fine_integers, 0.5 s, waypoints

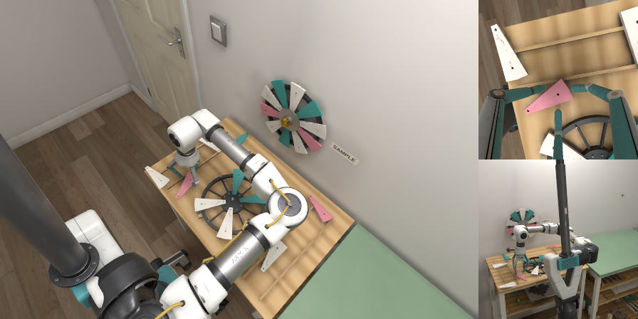R 426 163 37, -3 14 -99, 73 -68 -12, 56, tips 0 -34 199, 30 17 199, -30 17 199. Camera 223 -313 867, 40 39 -83, 71 -71 1
42648,16327,3723,-27553,-11881,-471,5589,0,-3413,19922,2970,1714,19920,-3005,1718,19918

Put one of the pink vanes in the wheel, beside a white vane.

42547,16376,2036,-28100,-10287,-348,5805,0,-3499,19923,3060,1804,19919,-3095,1808,19918
